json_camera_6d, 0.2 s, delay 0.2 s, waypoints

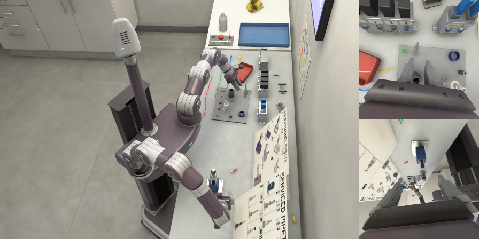R 180 352 1585, 7 -16 98, -99 7 8, 94. L 383 -215 2218, 55 66 51, -35 73 -58, 30. Base. Camera 1707, -10 -64 -76
{"right": {"position": [0.180, 0.352, 1.585], "rotation": [0.084, 0.985, 0.152, -0.994, 0.072, 0.083], "gripper": 0.094}, "left": {"position": [0.383, -0.215, 2.218], "rotation": [0.759, -0.145, -0.634, -0.347, 0.734, -0.584], "gripper": 0.030}, "base": [0.000, 0.000, 0.000]}

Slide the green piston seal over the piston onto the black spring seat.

{"right": {"position": [0.180, 0.353, 1.584], "rotation": [0.084, 0.985, 0.151, -0.994, 0.072, 0.083], "gripper": 0.094}, "left": {"position": [0.414, -0.254, 2.255], "rotation": [0.752, -0.328, -0.571, -0.142, 0.766, -0.627], "gripper": 0.030}, "base": [0.000, 0.000, 0.000]}
